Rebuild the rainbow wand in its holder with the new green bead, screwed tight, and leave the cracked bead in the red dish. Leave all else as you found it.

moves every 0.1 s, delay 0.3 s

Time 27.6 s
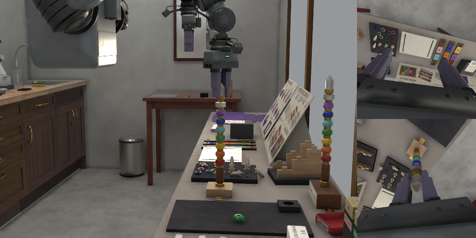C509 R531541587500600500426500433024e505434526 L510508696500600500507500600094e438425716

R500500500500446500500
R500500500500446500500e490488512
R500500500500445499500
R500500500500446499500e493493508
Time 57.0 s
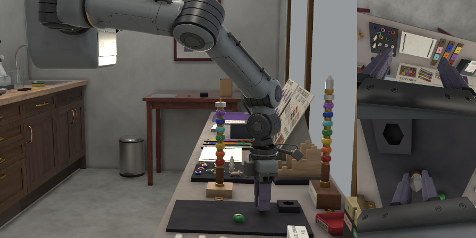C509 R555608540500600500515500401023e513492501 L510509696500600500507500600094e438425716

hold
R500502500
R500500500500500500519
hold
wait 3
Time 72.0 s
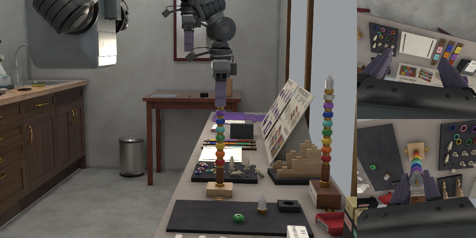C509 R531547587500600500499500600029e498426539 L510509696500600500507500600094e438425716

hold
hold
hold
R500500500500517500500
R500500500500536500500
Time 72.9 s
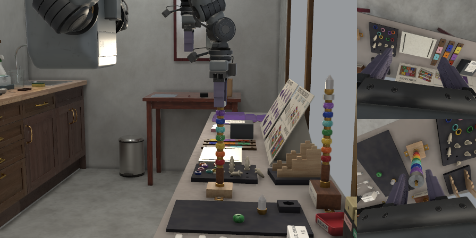C509 R531547587500600500532500595038e499427538 L510509696500600500507500600094e438425716

R499500500500554500500
R500500500500554500500
R501500500500554500500e507511491
R500500500500554500500
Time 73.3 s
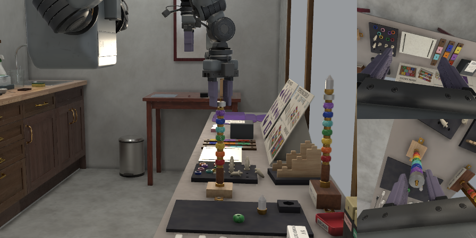C509 R531547587500600500591500541038e504432532 L510509696500600500507500600094e438425716

R499500500500554500500
R500500500500554500500
R500500500500554500500
R500500500500554499500e505511494
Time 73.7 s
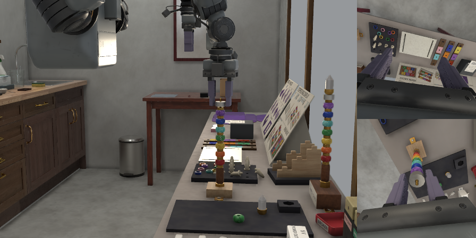C509 R531547587500600500591500459038e507438527 L510509696500600500507500600094e438425716

R500500500500554499500
R500500501500554500500
R500500500500554500500
R500500500500554500500e504511495
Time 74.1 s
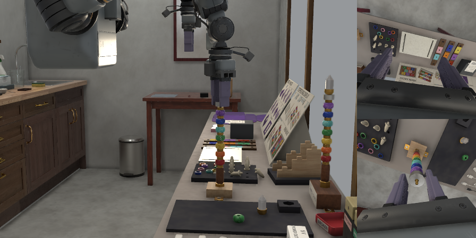C509 R531547587501600500531500405038e510444524 L510509696500600500507500600094e438425716

R500501500500555500500
R500500500500554500500e503509497
R500500500500554500500e500500499
R500500500500554500500e500499500
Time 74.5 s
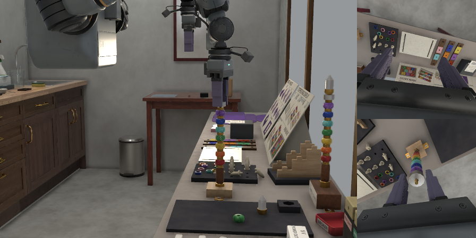C509 R531547587500600500450500413038e513450521 L510509696500600500507500600094e438425716

R500500500500554500500e499497501
R500500500500555500500
R500500500500554500500e500499500
R500500500501554500500e499497500
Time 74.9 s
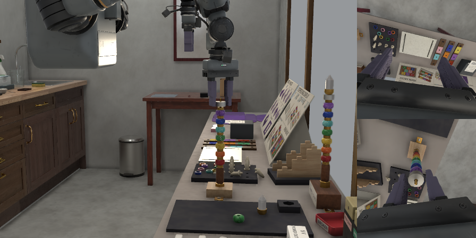C509 R531547588500600500402500479038e513452521 L510508696500600500507500600094e438425716

R500500500500554500500e501503498
R500500500500553500500e500501500
R500500501500549500500
R500500500500540500462e502506498
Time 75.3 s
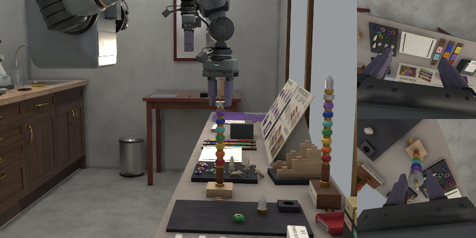C509 R531547587500600500419500558038e513452521 L510509696500600500507500600094e438425716

hold
R500499500500499500500
R500500500500481500500
R500500500500468500500
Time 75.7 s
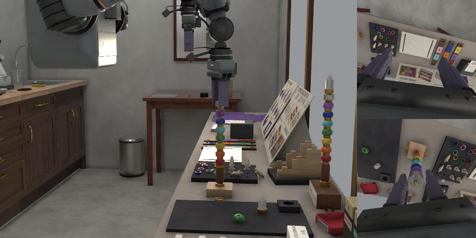C509 R531547588500600500471500596038e514454520 L510508696500600500507500600094e438425716

R500500500500457500500e496488503
R500500500500449500500
R500500500500446500500
R500500500500446500500e494484506
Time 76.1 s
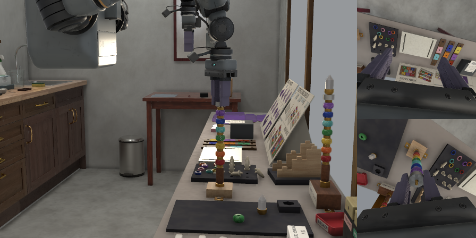C509 R531547588500600500440500580029e513452521 L510509696500600500507500600094e438425716

R499500500500446500500
R499500500500446500500
R500500501500445500500
R500500501500445500500e493485509
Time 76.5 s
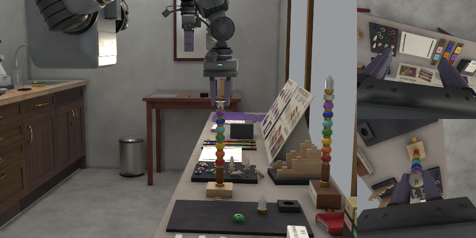C509 R531547587500600500401500511029e511446523 L510508696500600500507500600094e438425716

R500500500500446500500
R500500500500446500500
R499501500500446500500e492486509
R499501500500446500500
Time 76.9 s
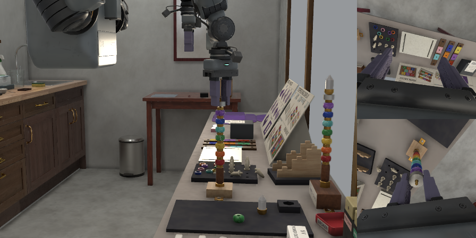C509 R531547588500600500426500433029e508440526 L510508696500600500507500600094e438425716

R500501500500446500500
R500501500500445500500e491487511
R500501500500446500500
R499501500500446500500
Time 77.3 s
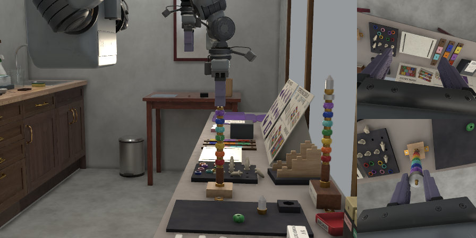C509 R531547587500600499500499400029e505434530 L510509696500600500507500600094e438425716

R500501500500446500500e496495505
R500501500500446500500e500500500
R500501500500446500500e501501498
R500501500500446500500e501502498
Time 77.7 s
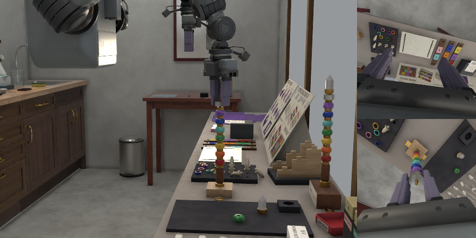C509 R531547587500600500574500433029e501429535 L510509696500600500507500600094e438425716

R500501500500446500500e501502498
R500501500500446500500e500500501
R499501500500445500500e501500500
R499501500500446500500e500500501
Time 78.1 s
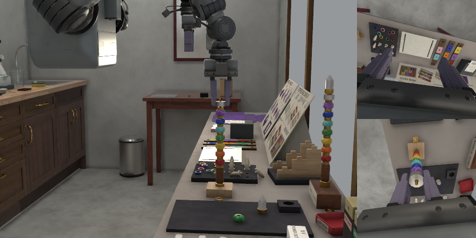C509 R531547587500600500600500500029e501429535 L510509696500600500507500600094e438425716

R500501500500446500500e500500500
R500501500500447500500
R500501500500453500500
R500501501500462500510
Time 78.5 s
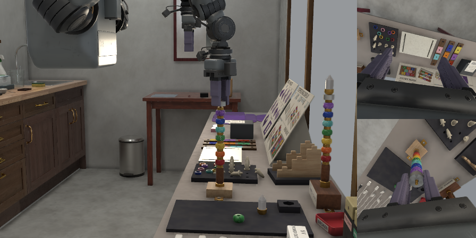C509 R531547587500600500559500581029e501428535 L510509696500600500507500600094e438425716

R500501501500479500509
hold
hold
R500500500500500500500
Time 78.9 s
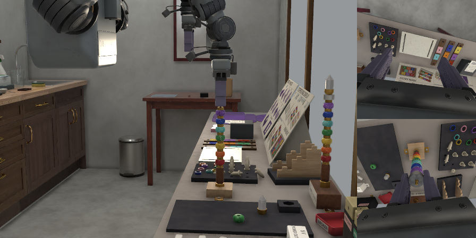C509 R531547587500600500499500600029e498426538 L510509696500600500507500600094e438425716

hold
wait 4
R500500500500518500500
R500500500500536500500
R500500500500546500500
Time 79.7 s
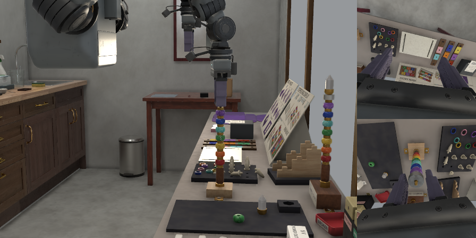C509 R531547588500600500496500600038e498426539 L510509696500600500507500600094e438425716

R500500500500551500500
R500501500500553500500
R500501500500554500500
R500500500500554500500
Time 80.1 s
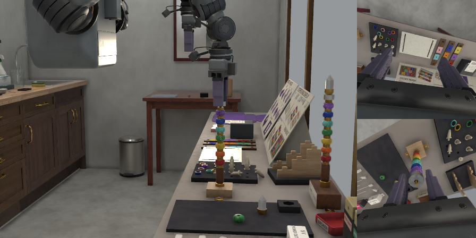C509 R531547588500600500541500591038e501429535 L510509696500600500507500600094e438425716

R501500500500554499500e507511491
R501500500500554499500
R500500500500554500500
R500500500500554500500
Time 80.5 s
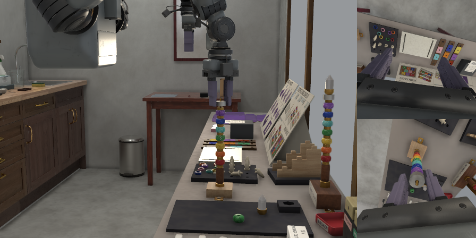C509 R531547588500600500595500531038e505435530 L510509696500600500507500600094e438425716

R500500500500555500500e506512492
R500500500500555500500
R500500500500554500500
R500500500500554500500
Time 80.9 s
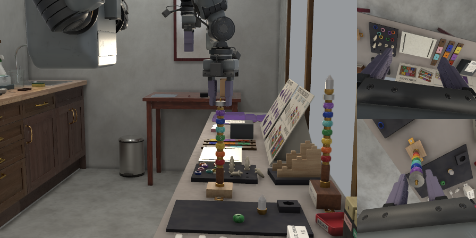C509 R531547588500600500587500450038e509441526 L510509696500600500507500600094e438425716

R500500500500554500500e504511494
R500500500500554500500
R500501500500554500500
R500501500500554500500e504512496
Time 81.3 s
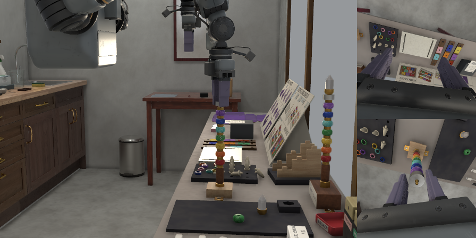C509 R531547588500600500521500402038e511447522 L510509696500600500507500600094e438425716

R500500500500554500500e500500500
R500500500500554500500
R500500500500554500500e500500500
R500500500500555500500e499497501
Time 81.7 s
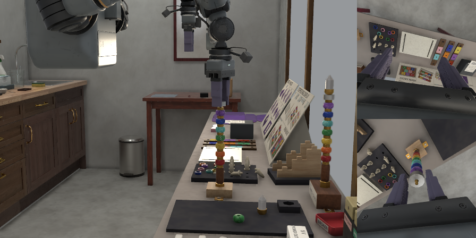C509 R531547587500600500441500419038e513452520 L510509696500600500507500600094e438425716

R500500500500554500500e500500500
R500500499500554500500e500499500
R500500499500554500500e500499500
R500500500500554500500e499498501
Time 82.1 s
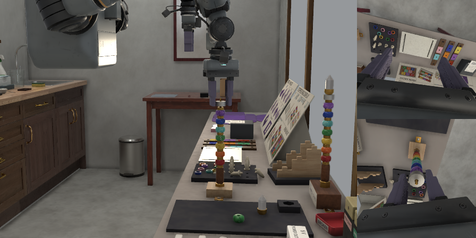C509 R531547587500600500401500489038e513452521 L510509696500600500507500600094e438425716

R500500500500553500500
R500499500500548500500e502507497
R500500500500540500500
R500500500500524500500
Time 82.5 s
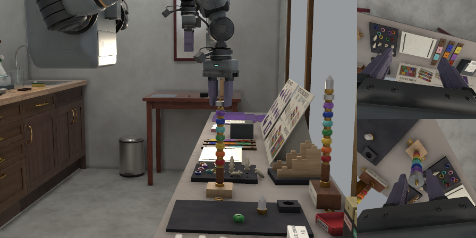C509 R531547587500600500425500567038e513452521 L510509696500600500507500600094e438425716

hold
hold
R500500500500500500462
hold
